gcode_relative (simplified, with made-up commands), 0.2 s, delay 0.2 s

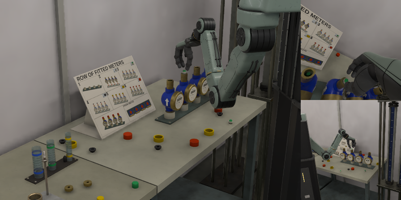R 190 -588 239, -2 -8 -100, 42 -91 6, 25, tips 20 34 148, 31 78 150, 8 78 150, -13 49 77. Base. Camera 753 1593 941, -17 -92 -37, -98 18 0

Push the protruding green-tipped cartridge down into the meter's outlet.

G91 G1 X0.0 Y0.0 Z0.0 A0.0 B0.0 C0.0 S25.7
M100 (thumb) 18.0 8.7 0.0
M100 (index) 1.0 12.9 2.0
M100 (middle) 1.0 6.4 2.0
M100 (ring) 0.4 0.3 2.0
